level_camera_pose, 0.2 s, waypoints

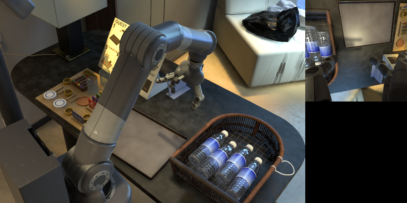R 143 911 1073, -17 98 6, -68 -16 72, 94, tips 0 -66 176, 30 121 160, 0 52 178, -30 121 160. Base. Camera 1934, 1 66 75, 100 -2 0
R536728518483598506432484572094t500500500i500500500m500500500r500500500 B500500500

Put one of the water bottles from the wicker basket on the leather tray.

R547734517479597509432479571076t500509500i500503497m500488500r500503497
